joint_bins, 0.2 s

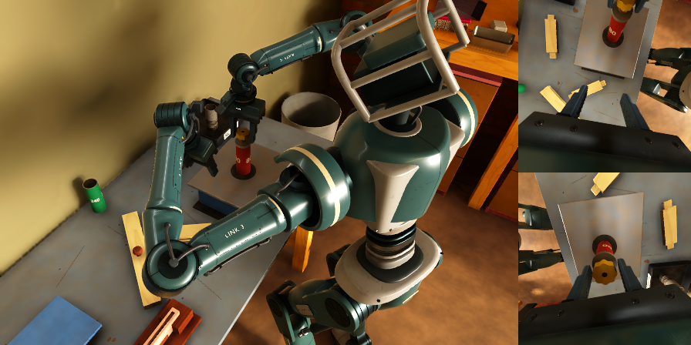R joints 120 -14 -106 73 -55 78 138, 380 156 245, 0 1 -100, 86 52 0, 46. L joints 84 97 -58 129 -63 92 -28, 302 328 282, 15 -31 -94, -90 -43 0, 60. Torso joints 383. Base. Camera -364 644 991, 57 -42 -71, -58 -82 2

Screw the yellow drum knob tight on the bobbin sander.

119 130 138 128 116 136 51 108 128 128 128 128 128 128 128 138 128 128 128 128
